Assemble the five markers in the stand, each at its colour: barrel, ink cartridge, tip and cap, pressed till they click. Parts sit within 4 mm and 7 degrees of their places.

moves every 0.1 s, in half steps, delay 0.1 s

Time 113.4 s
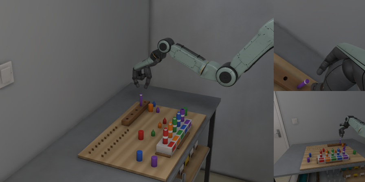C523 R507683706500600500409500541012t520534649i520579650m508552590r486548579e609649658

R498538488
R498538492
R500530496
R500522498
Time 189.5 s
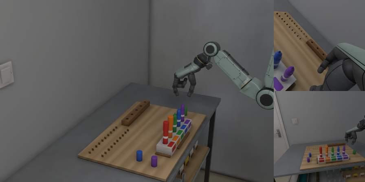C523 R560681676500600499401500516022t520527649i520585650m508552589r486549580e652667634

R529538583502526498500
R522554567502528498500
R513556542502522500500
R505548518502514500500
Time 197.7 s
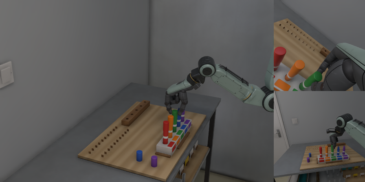C523 R546685630500600500409500541011t520536649i521577650m508554576r486552567e651667628

R500478500t500497500i499503500
R498458498t500493500i499506500m500498503r500499504
R487444484t500493500i499507500m500499504r500497507
R471442467m500498509r500497509
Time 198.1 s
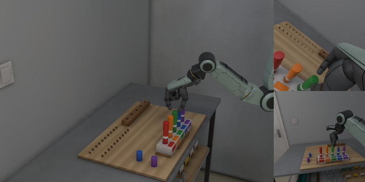C523 R545678629500600500409500541017t520531649i520582650m508553577r486551569e648666628

R450468444i500502500m500499509r500498508
R435498426t500499500m500500504
R429510418m499500503r500500503
R429512418m499500503
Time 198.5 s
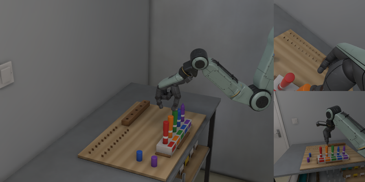C523 R533673616500600500409500541021t519528649i520585650m508552585r486548578e634664624

R431514420m500500503r500500501
R431516420m500501502
R431520420m500501502
R433530424
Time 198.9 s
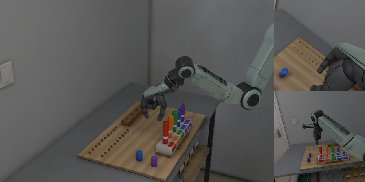C523 R517676599501600500409501541022t519528649i520585650m508552588r486548579e620658616

R446554440
R463576457
R481574477
R494560492
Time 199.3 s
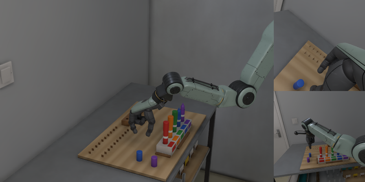C523 R506689587501600501409501541022t519528649i520585650m508552590r486548579e612654610

R500540502
R500524502
hold
R500504502
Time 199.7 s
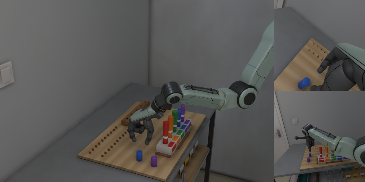C523 R506697586500600500409500541022t519528649i520585650m508552590r486548579e613654610

hold
hold
R498518494
R496538490
